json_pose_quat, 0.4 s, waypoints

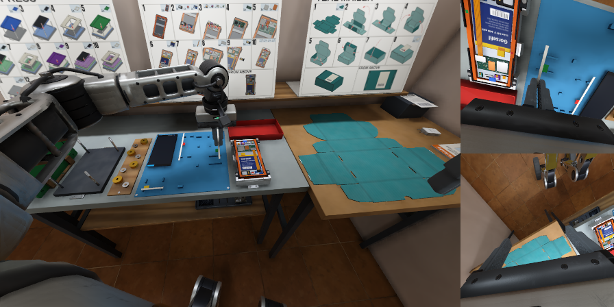R 295 -260 247, 0 0 -100, 0 100 0, 110. L 502 164 58, 1 -1 -100, -34 94 -1, 4. Base. Head 15 45. Camera 119 21 409, 68 18 -71, 26 -97 0
{"right": {"position": [0.295, -0.260, 0.247], "rotation": [0.000, 0.000, 1.000, 0.000], "gripper": 0.110}, "left": {"position": [0.502, 0.164, 0.058], "rotation": [0.003, -0.174, 0.985, -0.004], "gripper": 0.004}, "base": [0.000, 0.000, 0.000], "head": [0.261, 0.786]}

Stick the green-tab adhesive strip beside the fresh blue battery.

{"right": {"position": [0.295, -0.260, 0.246]}, "left": {"position": [0.497, 0.064, 0.057], "rotation": [0.004, -0.174, 0.985, -0.009], "gripper": 0.006}}
